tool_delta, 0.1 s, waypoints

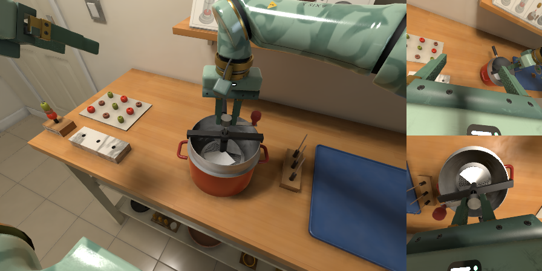R 54 303 339, -1 100 -1, -100 -1 7, 25. L -244 148 367, 51 60 62, 84 -21 -49, 110. Base. Camera 1393, 0 73 68, 100 0 0

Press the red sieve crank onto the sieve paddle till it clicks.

R500499512500500500475 L500501500500500500500 B500500500
